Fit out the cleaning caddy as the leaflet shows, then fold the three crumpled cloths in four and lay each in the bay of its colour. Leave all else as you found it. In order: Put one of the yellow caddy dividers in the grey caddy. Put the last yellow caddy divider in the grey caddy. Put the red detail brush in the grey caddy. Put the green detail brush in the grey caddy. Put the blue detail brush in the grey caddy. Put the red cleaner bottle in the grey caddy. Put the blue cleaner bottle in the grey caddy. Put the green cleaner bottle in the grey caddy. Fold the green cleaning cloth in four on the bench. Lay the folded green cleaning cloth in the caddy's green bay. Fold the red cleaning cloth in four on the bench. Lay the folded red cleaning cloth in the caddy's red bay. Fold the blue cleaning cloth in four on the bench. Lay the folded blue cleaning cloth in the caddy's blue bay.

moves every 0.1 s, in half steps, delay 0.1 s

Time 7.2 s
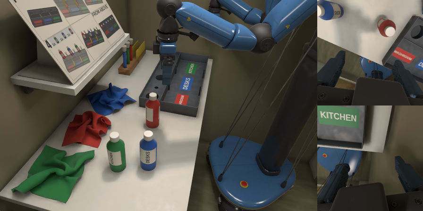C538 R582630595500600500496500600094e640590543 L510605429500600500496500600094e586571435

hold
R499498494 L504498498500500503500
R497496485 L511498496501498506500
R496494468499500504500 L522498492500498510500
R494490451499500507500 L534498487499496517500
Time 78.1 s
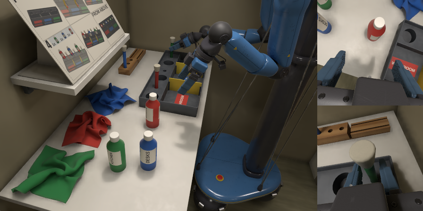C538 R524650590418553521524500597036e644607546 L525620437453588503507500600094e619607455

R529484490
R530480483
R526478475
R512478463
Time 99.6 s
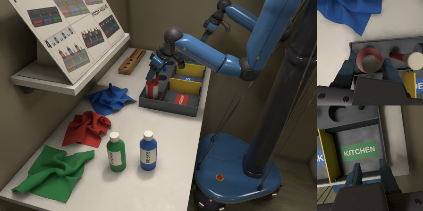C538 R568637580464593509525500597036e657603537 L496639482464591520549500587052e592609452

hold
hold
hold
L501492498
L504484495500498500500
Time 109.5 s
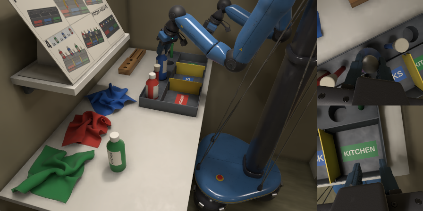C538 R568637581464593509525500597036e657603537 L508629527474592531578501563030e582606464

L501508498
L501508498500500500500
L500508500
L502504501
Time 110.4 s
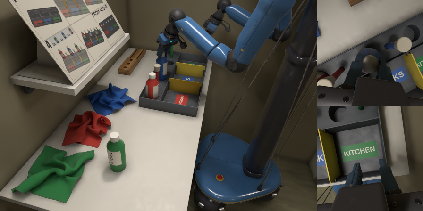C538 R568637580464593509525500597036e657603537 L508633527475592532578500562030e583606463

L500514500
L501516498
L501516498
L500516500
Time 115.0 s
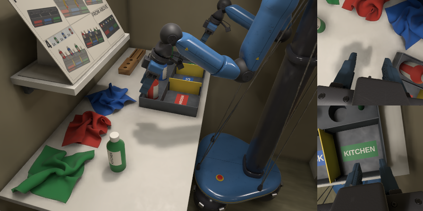C538 R568636580464593509525500597036e657603537 L488625437460591500499499600052e584607447

L470504418499480502500
L472506417500480500500
L474504416500478500500
L472504415497478500500
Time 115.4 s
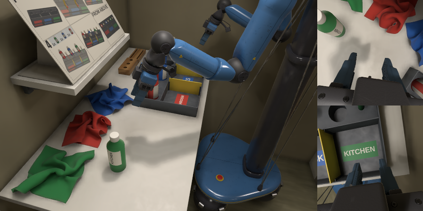C538 R568637580464593509525500597036e657603537 L482627419460592494483499599052e576606443

L472504417497478500500
L471504419500478500500
L473506420500480500500
L475508424499482502500
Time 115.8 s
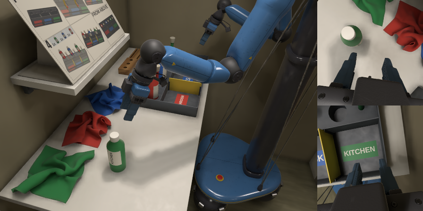C538 R568636580464593509525500597036e657603537 L475628400462592487467500594052e568602437

L478514435499484502500
L480518449500488500500
L483526468500492500500
L487534481
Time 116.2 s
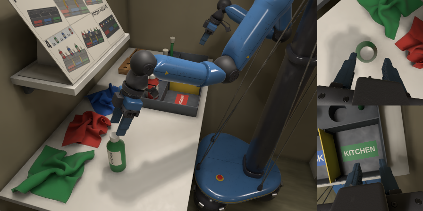C538 R568636580464593509525500597036e657603537 L470632387464592483457500590052e562598431

L489534491
L491528495
L495520496
L497514497
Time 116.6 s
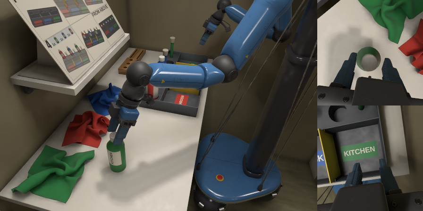C538 R568636580464593509525500597036e657603537 L468639385464592483456500590052e560597430

hold
hold
hold
L502500501500500500460
L500500500500500500460
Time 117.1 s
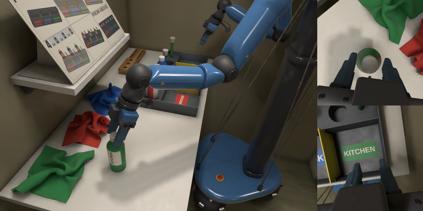C538 R568636580464593509525500597036e657603537 L468640385464592483456500590052e560597430

L500500500500500500460
hold
hold
L500498500500500500464
hold
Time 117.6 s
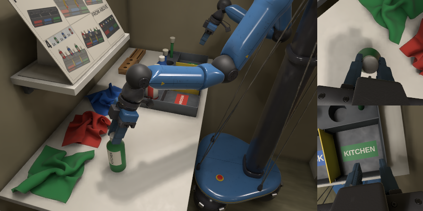C538 R568636580464593509525500597036e657603537 L468640385464591483456500590030e560597430

hold
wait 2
L500492500
L502484501
L502470501
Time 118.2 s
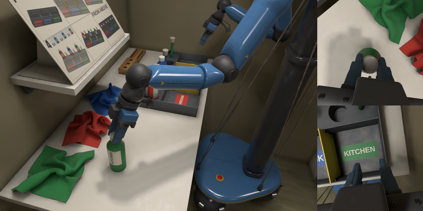C538 R568636580464593509525500597036e657603537 L468639385464592483456500590030e560597430

L503460505499502502500
L508444512499504502500
L516436521500506500500
L521438531500508500500
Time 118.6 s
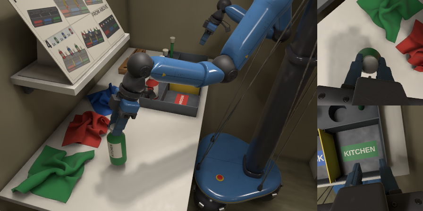C538 R568636580464593509525500597036e657603537 L469630386463591483458500591030e560597430

L526444540500510500500
L533458551500514500500
L537470559500516500500
L540484567500516500500
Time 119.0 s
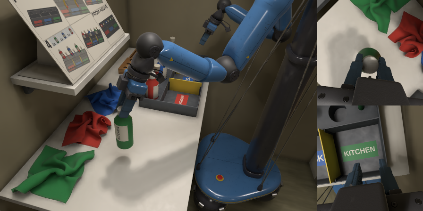C538 R568636580464593509525500597036e657603537 L475619396462592486466500594030e563599432

L542490571500516500500
L545494574500516500500
L545496574500516500500
L545496574500518500500
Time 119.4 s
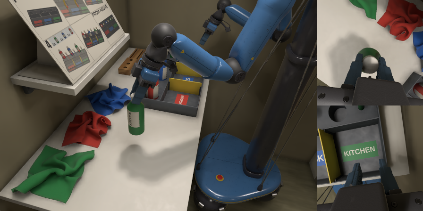C538 R568636580464593509525500597036e657603537 L485618411461591491478500598030e572604439

L544496573500518500500
L544494573500516500500
L545496574500516500500
L545496571500518500500
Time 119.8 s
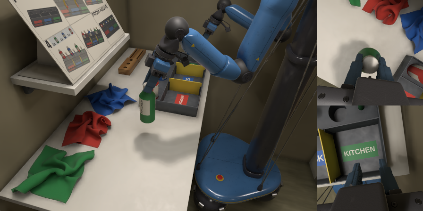C538 R568636580464593509525500597036e657603537 L494617427460592496490501600030e581607444

L545496571500518500500
L544494573500516500500
L544494573500516500500
L540496574500518500500
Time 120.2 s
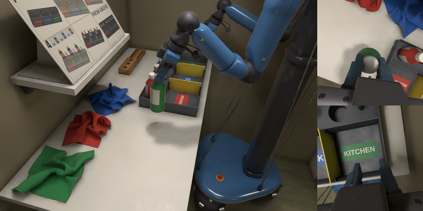C538 R568636580464593509525500597036e657603537 L504616443460591500503501600030e591609448

L535496576501518498500
L531496578501518498500
L527498580502518501500
L523498582502518501500
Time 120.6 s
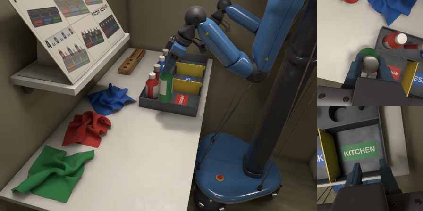C538 R568636580464593509525500597036e657603537 L511616460461592506517501599030e598609450

L520498582500518500500
L520498582500518500500
L520498582501516498500
L519498583501518498500
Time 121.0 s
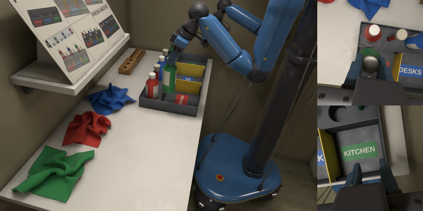C538 R568636580464593509525500597036e657603537 L516616478461592511529501596030e600609450

L519498583500518500500
L519498583502518501500
L521498585502518501500
L522498583500518500500
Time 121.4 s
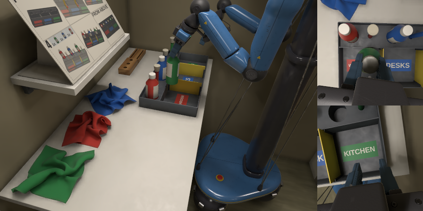C538 R568637580464593509525500597036e657603537 L521616496463592516542501591030e597609452

L520498582500518500500
L520498582501518498500
L519496583501518498500
L519496583500518500500
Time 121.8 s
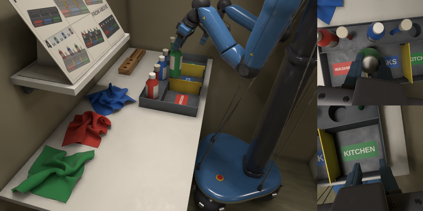C538 R568637580464593509525500597036e657603537 L525616514466592521554501584030e593608457

L522498583500518500500
L522498583502518501500
L520496582502518501500
L520496579501518498500
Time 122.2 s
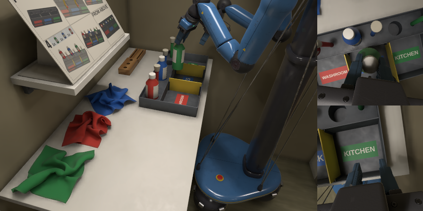C538 R568637581464593509525500597036e657603537 L530616533469592525565501576030e589607464

L519498581501518498500
L509498580500518500500
L500498578500516500500
L486498577502516501500
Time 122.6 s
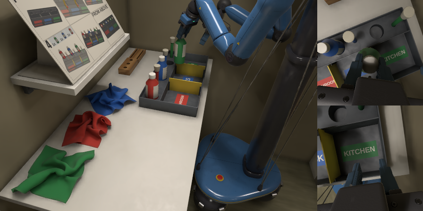C538 R568636580464593509525500597036e657603537 L533616551473592529574501567030e585604474

L474502572502514501500
L466506563500512500500
L462510552500510500500
L461516538500506500500
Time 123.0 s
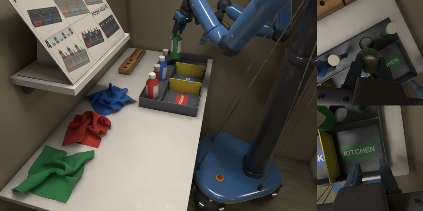C538 R568637581464593509525500597036e657603537 L527618566476592531581501559030e580599485

L464522527
L472526515502502501500
L479528506
L490528500
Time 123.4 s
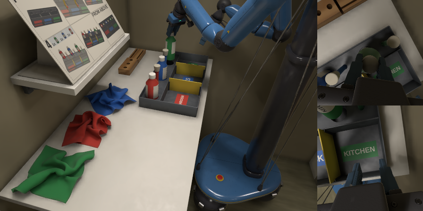C538 R568637581464593509525500597036e657603537 L520623572477592532582501557030e575596489

L497524497
L500516497
L500508500
L500502500
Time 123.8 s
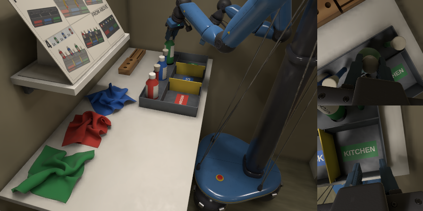C538 R568637580464593509525500597036e657603537 L519628572477592532582501557030e575596488

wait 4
L501496498
hold
hold
L501500498
L501502498501500498500
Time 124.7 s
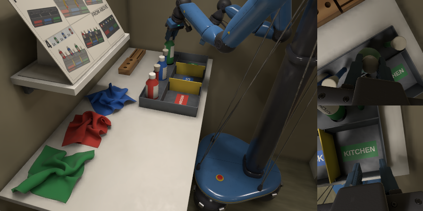C538 R568637581464593509525500597036e657603537 L519629572477592532582501557030e575596488

L501506498
L501508498
L501510498
L500508500
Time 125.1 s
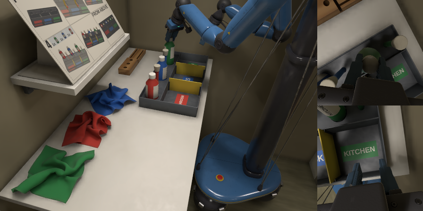C538 R568637581464593509525500597036e657603537 L519630571477592533582500557030e576597488

L500506500
L500504500
hold
L501498498
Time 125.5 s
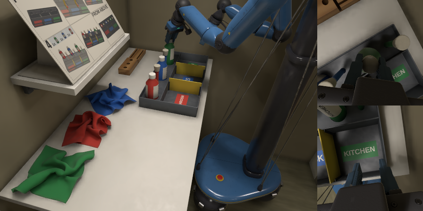C538 R568637581464593509525500597036e657603537 L519632571477592533582500557030e576597487

hold
hold
L500502500
L500508500
L501512498
